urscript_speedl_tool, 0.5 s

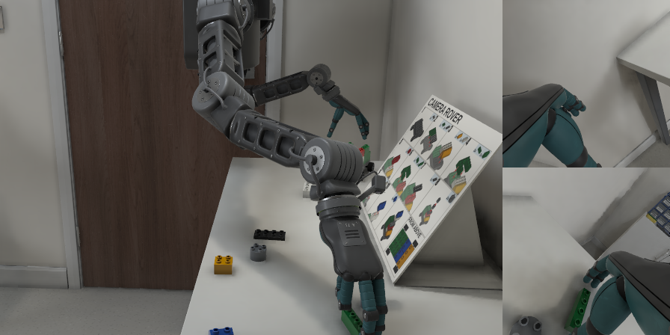R 157 419 670, -2 100 1, 21 2 -98, 79, tips 15 0 125, 24 94 126, 7 94 125, -10 41 66. L 332 408 1757, 1 100 0, -98 1 18, 96, tips 15 12 123, 21 -106 124, 4 -106 125, -13 -107 122. Base. Camera 449, 0 29 96, 100 -1 0

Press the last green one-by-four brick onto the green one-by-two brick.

speedl(in_tool([0.001, 0.000, 0.016, 0.00, 0.00, 0.00]), a=5) # right
rq_move(47) # right
set_thumb([0.000, 0.004, 0.000]) # right
set_index([0.000, -0.005, 0.000]) # right
set_middle([0.000, -0.005, 0.000]) # right
set_ring([0.000, 0.000, 0.000]) # right
speedl(in_tool([0.000, 0.000, 0.000, 0.00, 0.00, 0.00]), a=5) # left
rq_move(0) # left
set_thumb([0.000, 0.000, 0.000]) # left
set_index([0.000, 0.000, 0.000]) # left
set_middle([0.000, 0.000, 0.000]) # left
set_ring([0.000, 0.000, 0.000]) # left
set_base([0.000, 0.000, 0.000])
